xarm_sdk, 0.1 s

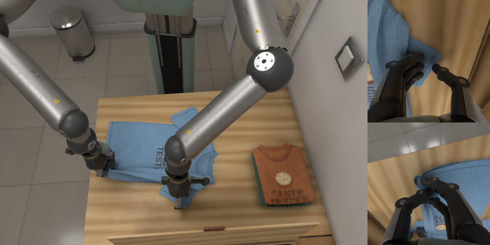R 557 -111 64, 0 -1 -100, -100 -9 0, 0, tips 0 1 140, 23 -7 141, 0 16 149, -23 -5 141. L 618 160 24, 23 3 -97, 97 8 23, 15, tips 0 16 143, 23 -17 146, 0 -17 146, -23 -18 146. Base. Camera 791 221 925, -46 -9 -88, -16 99 -2
right.set_servo_cartesian([557.3, -111.5, 63.8, 179.8, -0.5, -84.8])
right.set_gripper_position(0)
right.move_thumb(0.0, 0.7, 140.0)
right.move_index(23.0, -6.9, 140.6)
right.move_middle(0.0, 15.9, 149.3)
right.move_ring(-23.0, -5.1, 141.1)
left.set_servo_cartesian([618.3, 160.3, 24.4, 166.5, -0.4, 94.7])
left.set_gripper_position(102)
left.move_thumb(0.0, 16.1, 143.4)
left.move_index(23.0, -16.9, 145.9)
left.move_middle(0.0, -16.8, 146.0)
left.move_ring(-23.0, -17.9, 145.8)
base.move(0.0, 0.0, 0.0)

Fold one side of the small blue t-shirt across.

right.set_servo_cartesian([557.3, -111.4, 64.0, 179.8, -0.5, -84.8])
right.move_thumb(0.0, 14.1, 131.5)
right.move_index(23.0, -6.5, 140.5)
right.move_middle(0.0, -8.1, 139.5)
right.move_ring(-23.0, -5.6, 140.6)
left.set_servo_cartesian([618.0, 160.8, 19.4, 166.4, -0.3, 94.6])
left.set_gripper_position(134)
left.move_thumb(0.0, 19.7, 145.3)
left.move_index(23.0, -18.6, 147.0)
left.move_middle(0.0, -18.3, 147.1)
left.move_ring(-23.0, -17.9, 146.8)
base.move(0.1, 0.0, 0.0)
